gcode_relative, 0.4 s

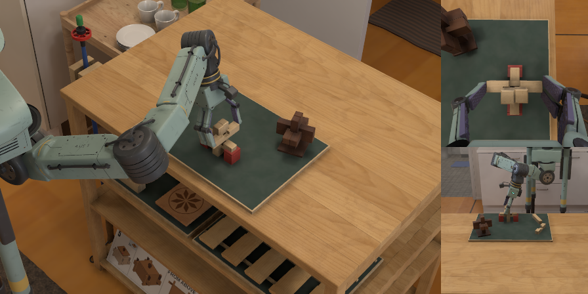R 697 -176 90, 6 -33 -94, -99 -17 0, 99. Base. Camera -163 -1250 1380, 44 56 -70, 79 -61 1

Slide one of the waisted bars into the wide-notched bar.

G91 G1 X-1.0 Y1.9 Z-7.4 A0.0 B0.0 C0.0 S93.6
